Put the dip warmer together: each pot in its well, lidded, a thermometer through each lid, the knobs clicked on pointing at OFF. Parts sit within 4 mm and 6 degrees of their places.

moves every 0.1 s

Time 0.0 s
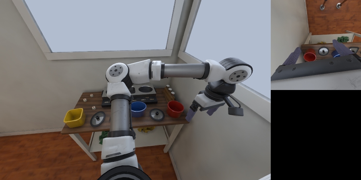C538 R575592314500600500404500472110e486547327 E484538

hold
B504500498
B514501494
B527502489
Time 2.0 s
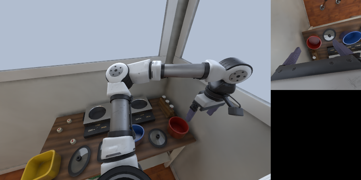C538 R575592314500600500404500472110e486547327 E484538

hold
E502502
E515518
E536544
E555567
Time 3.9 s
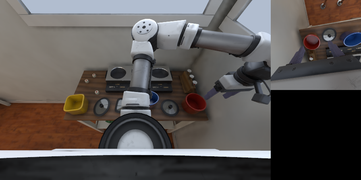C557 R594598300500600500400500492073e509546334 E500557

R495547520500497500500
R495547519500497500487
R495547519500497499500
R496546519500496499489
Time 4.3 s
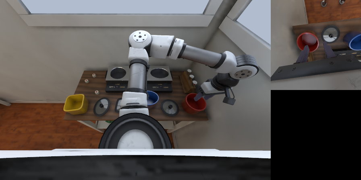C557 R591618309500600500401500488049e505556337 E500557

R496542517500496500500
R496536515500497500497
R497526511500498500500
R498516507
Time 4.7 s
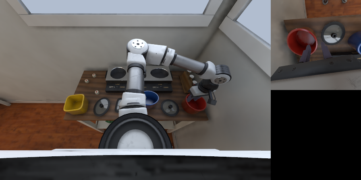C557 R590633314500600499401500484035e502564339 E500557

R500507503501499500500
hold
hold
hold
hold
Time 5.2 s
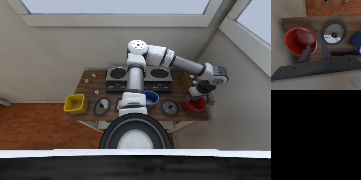C557 R590635316500600500402500482035e502564339 E500557

R499506499
R499514498
R500524498
R500530499
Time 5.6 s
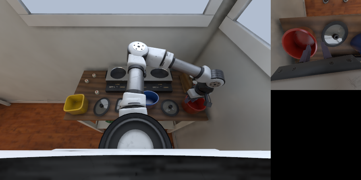C557 R590639315500600500402500482035e503567339 E500557

R500526499
R500517499
R500508500
hold
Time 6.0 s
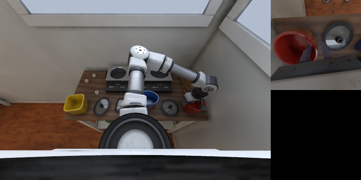C557 R590649314500600500402500483035e504571339 E500557

hold
R500500500500500500465
hold
hold
hold
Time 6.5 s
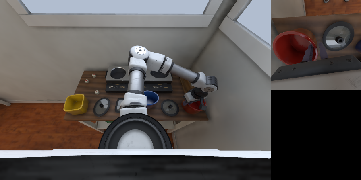C557 R590649314500600500402500483015e504571339 E500557

hold
hold
hold
hold
R499494501
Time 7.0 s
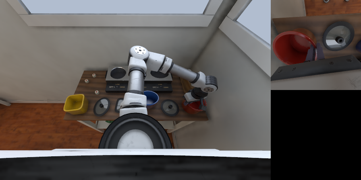C557 R590649314500600500402500483009e504571339 E500557

R498485501
R494471503
R487459506
R476457511
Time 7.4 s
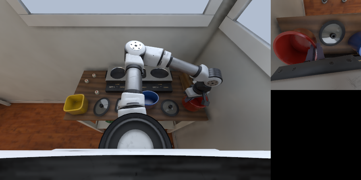C557 R585636317499600500402499483009e500565339 E500557

R465462517
R457471521500500499500
R453479523
R451487524
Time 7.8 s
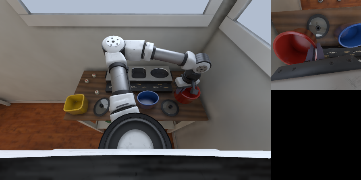C557 R569626324500600500401500483009e479559335 E500557

R450491524
R449494524
R449495525
R449496525
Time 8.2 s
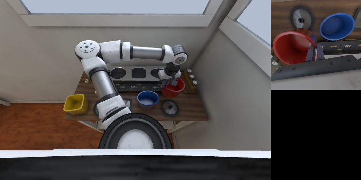C557 R545623336500600500401500483009e457558326 E500557

R450495525
R449495525501500499500
R449495525
R449495524
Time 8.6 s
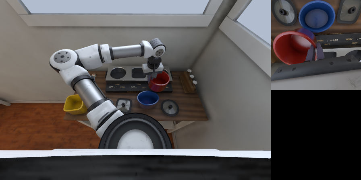C557 R523622347500600500401500483009e440560314 E500557

R450495524
R450495525
R450494525
R450494525
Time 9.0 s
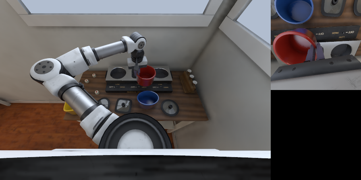C557 R504620356500600500401500483009e430561303 E500557

R450495525501499498500
R449495525
R449494525
R450495525
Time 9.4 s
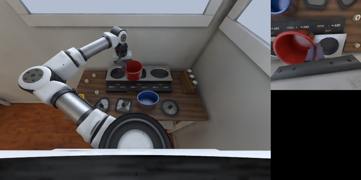C557 R479618368501600500402501482009e425562296 E500557

R450496525
R449498525
R450501524
R455506522
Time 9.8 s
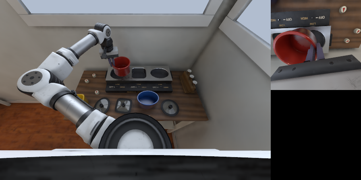C557 R460619378501600500402501482009e423563294 E500557

R462511519
R476513513501500499500
R489511507
R497506502
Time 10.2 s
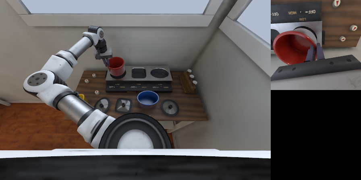C557 R448625384501600500402501482009e424567295 E500557

hold
R501499500
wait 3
R501498499500500498500
hold
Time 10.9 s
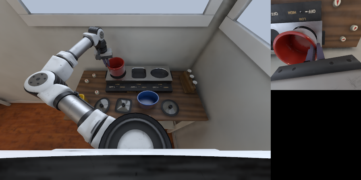C557 R449625383502600500402502482009e424567295 E500557

hold
hold
R501503500
R502509500
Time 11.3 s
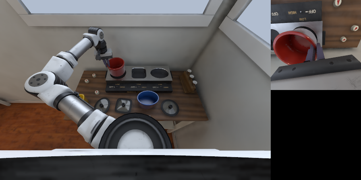C557 R449626383502600500402502482009e424568295 E500557

R502515500
R501517500
R501521500
R500525500
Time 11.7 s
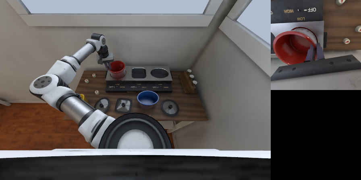C557 R449635384502600500402502482009e424572295 E500557

R500524500501500499500
R500521500
R500514499
R500508500
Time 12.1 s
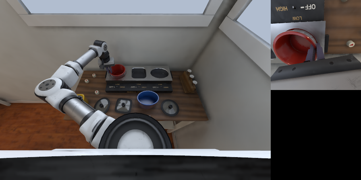C557 R449644383502600501402502482009e423576295 E500557

R500503500
hold
hold
R501501499500500500513
hold
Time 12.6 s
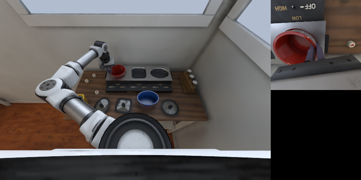C557 R449644384502600501402502482009e423577295 E500557

hold
R500501500
hold
hold
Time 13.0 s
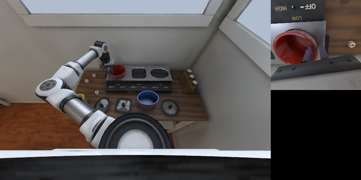C557 R449644384502600501402502482022e423577296 E500557

hold
hold
R500494500
R500487500
R499478499500495500500
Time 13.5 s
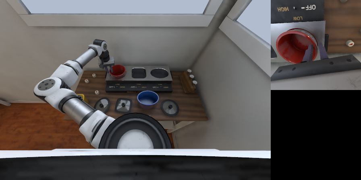C557 R449641383502600501402502482022e423576295 E500557

R497474496500488500503
R486479486499481500500
R475489474499477500504
R467496467500474500500
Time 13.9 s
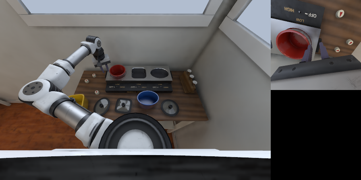C557 R444634378502600501409502458026e420571289 E500557

R464500465500472500500e483501460
R463502464499472500500e486502462
R463502463499473500504e488501462
R463502463499472500500
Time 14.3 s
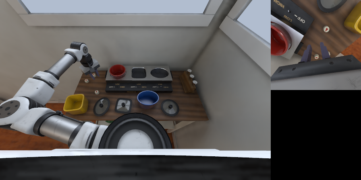C557 R428633362501600501433502425030e414571271 E500557

R464502463499472500500
R464503463499472500500
R463502463499472500504
R463501463499473500500
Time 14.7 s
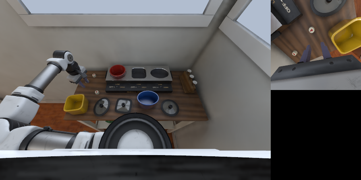C557 R410635345501600501475501403034e411571255 E500557

R464501464499473500500
R467502467499475500500
R472502471499479500500
R480501480500485501500
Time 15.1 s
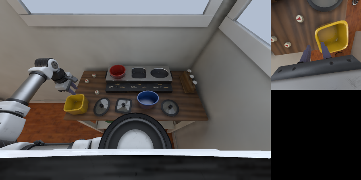C557 R398635333501600500506500400034e411570242 E500557

R488500488500490501500
R494500494
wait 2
R501500501500500500500
hold
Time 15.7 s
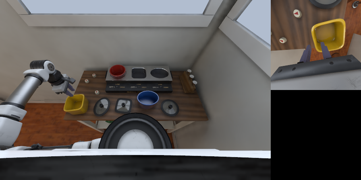C557 R395635329500600500515500401034e411570239 E500557

R500501501
R500507501
R501514502
R501524503
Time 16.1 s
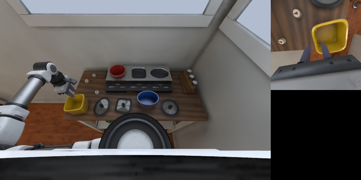C557 R395640330500600500515500401034e411572240 E500557

R500530503
R500526502
R500517500
R500508500
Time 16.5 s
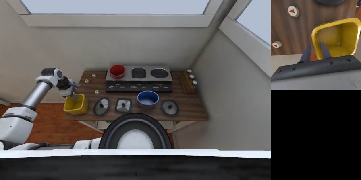C557 R395649330500600500515500401034e411577241 E500557

hold
hold
R500500500500500500467
hold
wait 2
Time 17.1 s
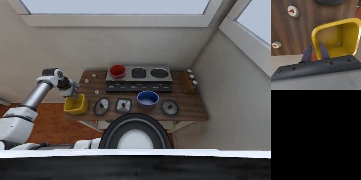C557 R395650331500600500515500401021e411577241 E500557

hold
hold
hold
hold
hold
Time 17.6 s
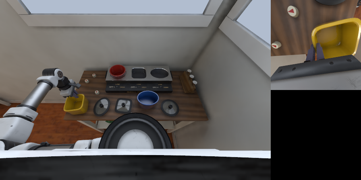C557 R395650331500600499515499401008e411577242 E500557

hold
R501493500501502500500
R502485500501505500500
R505470501500510500500e500489500
R510457504498515500500
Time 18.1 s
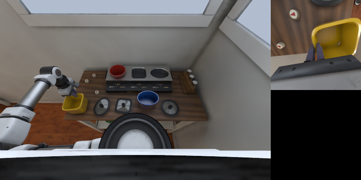C557 R396644331500600501507501400008e411575240 E500557

R520453509498519500500
R531456513499520500500
R540464517500520500500
R545472519499519500500
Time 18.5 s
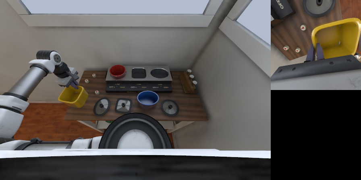C557 R408626336500600500478500402008e411566245 E500557

R549480521499518500500
R551486522499516500500
R552491523499515501500
R552494523499515501500
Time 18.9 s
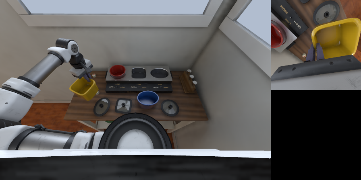C557 R430619345499600500455499411008e412562256 E500557

R552494522499516500500
R552494522500516500500
R552494522500515500500
R552494523499515500500
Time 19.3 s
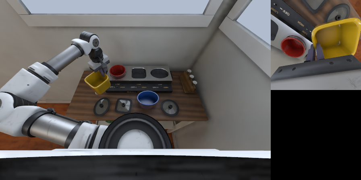C557 R452617355499600500436500423008e415561272 E500557

R552494523499516501500
R552494523500516501500
R551493522500515500500
R551493522499515500500
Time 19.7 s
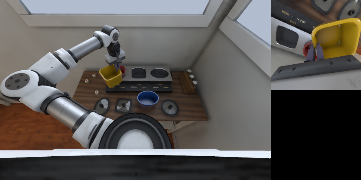C557 R474615365499600500420499440008e422559290 E500557

R552494522499515501500
R552494523500515501500
R552495523500514500500
R552497522500513500500
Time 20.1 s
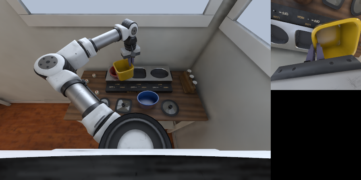C557 R497614375499600499409499459008e435558308 E500557

R552501522500514501500
R550506522500516501500
R543516519500519501500
R533523515500520500500
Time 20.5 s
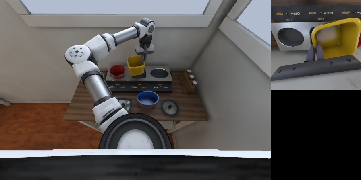C557 R518617384499600499402498483008e451561323 E500557

R519522509500516500500
R507516503500510501500
R500508500501505501500
hold
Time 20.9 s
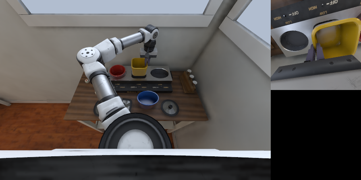C557 R523625386499600500400499500008e455565326 E500557

R499499500
hold
hold
R499503500
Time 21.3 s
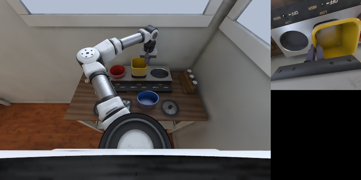C557 R523625386499600500400499500008e455565326 E500557

R499509500
R499514500499499501500
R499517500
R500522500500500501500
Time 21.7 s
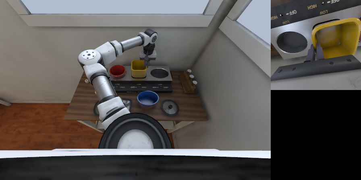C557 R523631386499600499400499499008e455568326 E500557

R500525500
R500524500
R499520500
R499514500
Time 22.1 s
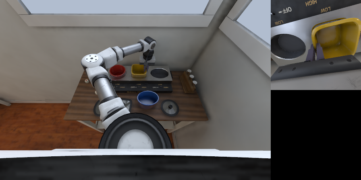C557 R523642386499600499400499500008e455573327 E500557

R500508500
R500503499
hold
hold
